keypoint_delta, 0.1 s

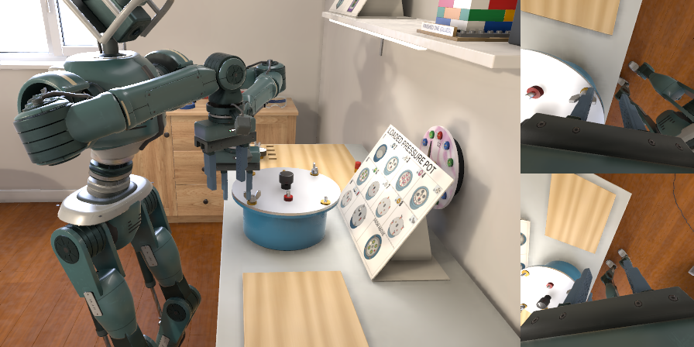R -62 341 777, 0 100 0, -79 0 -62, 58. L -52 470 974, 0 100 0, -100 0 -5, 46. Base. Camera 635, 1 39 92, 100 -1 0

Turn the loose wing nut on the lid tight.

R499500500 L493500520506500493496500505 B500500500
